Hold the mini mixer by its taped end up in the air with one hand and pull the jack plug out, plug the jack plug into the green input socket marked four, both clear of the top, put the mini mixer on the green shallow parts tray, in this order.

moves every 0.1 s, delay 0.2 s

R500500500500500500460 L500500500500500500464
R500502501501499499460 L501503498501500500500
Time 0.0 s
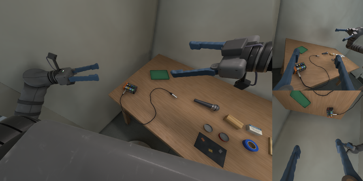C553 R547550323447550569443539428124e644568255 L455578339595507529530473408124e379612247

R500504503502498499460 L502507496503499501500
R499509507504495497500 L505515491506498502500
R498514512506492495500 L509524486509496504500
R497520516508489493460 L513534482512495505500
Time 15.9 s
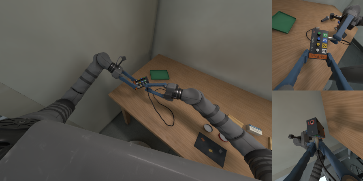C553 R519611337413520544508596472011e625610242 L503620351576561478496470405059e406611303

R499498496 L501500499500499500500
R499498496 L501500501
L500500502500498501500
hold
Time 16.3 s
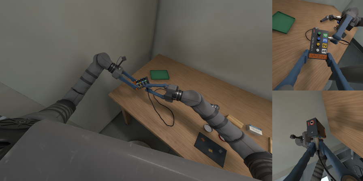C553 R519611337413519545507596472011e625610241 L503620350577560478496470405059e406611303

R499498498
hold
hold
R499499499500499501500 L500501502501499500500
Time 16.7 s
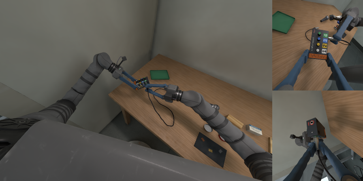C553 R519610336413519545506596473011e625610241 L503620350576561478496470405059e406611303

R500500501499499502500 L500500501
R501500502499498502500 L500500500500500500500
R501501503499497498500 L500500499500501499500
R501502503500497493500 L500500498500502499500
R500502504500496486500 L500499498500503499500
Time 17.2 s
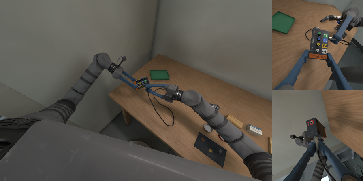C553 R519610337412518544505596472011e625611241 L503620350576561478497470405059e406611303

R501502505500495482500
R501502505500494480500
R502503505501494478500 L501499496
R502503505501494477500 L501499495501504499500
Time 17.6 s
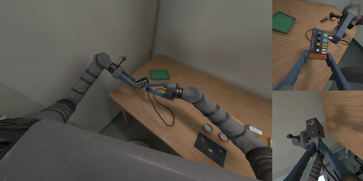C553 R519611337413530539520594472011e628604249 L503620351577560478496470405059e406611303

R502502505501494476500
R502502506501493476500 L501499496500504499500
R502502506501493475500
R502502506501493475500 L501499495499505499500
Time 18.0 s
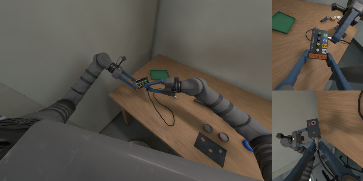C553 R519612337420550533544586474011e630594260 L503620351577560478496471405059e406611303

R502501506501494476500
R502500504501496481500 L502498495500504499500
R503499501501497487500 L502499496500502500500
R502499499 L502499497500501500500
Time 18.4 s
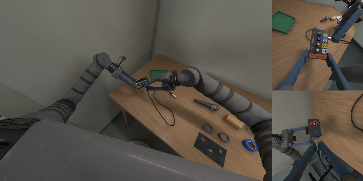C553 R519612338433569527566572479011e628583272 L503620351577560477495469405059e406611304

R502498498 L501500498500500501500
R501498498
R500498498 L500500500500499501500
hold
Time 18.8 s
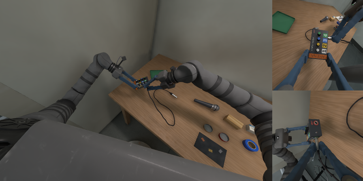C553 R520612337439575526572566480011e627580274 L503620351577560477495469405059e406611304

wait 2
R500500499500500500516 L500500501501500500500
R500501500
R500501500500501501500
L500500500500500500500
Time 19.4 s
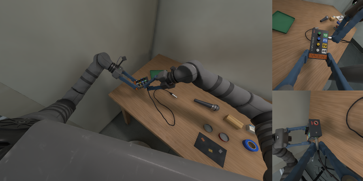C553 R520612337439575527572566480011e627580274 L503620350577560477495469405059e406611304

R502498499
R505494497 L501499500
R511485494 L504500504500499500500
R517476489 L509501510501499502500
